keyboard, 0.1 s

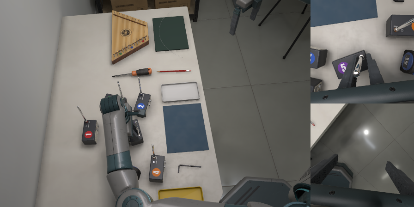R 362 914 945, 0 100 0, 77 0 64, 128. L -121 1056 468, 23 97 1, 8 0 -100, 23. Camera 1126, -4 86 51, 100 4 0

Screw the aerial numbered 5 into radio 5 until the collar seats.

L> d1 s1 q11
